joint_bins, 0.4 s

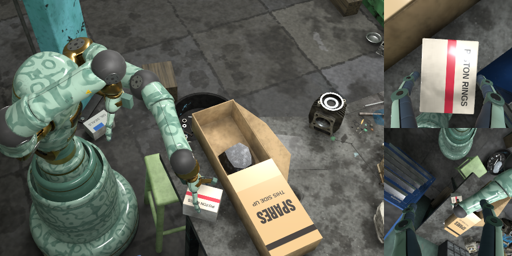R joints 166 23 -119 67 143 -115 -50, 369 -129 397, 0 0 -100, 0 100 0, 83, tips 0 -50 96, 0 49 97. L joints 117 -12 -123 45 110 -66 149, 565 -74 70, 34 4 -94, 9 -100 -1, 79, tips 0 45 97, 0 -45 97. Torso joints 203. Camera 716 -621 1181, -19 55 -81, 93 36 2

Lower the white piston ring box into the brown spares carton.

128 128 128 128 128 128 128 255 128 128 128 128 128 128 126 128 127 127 127 129 129 143 128 118 130 128 145 129 128
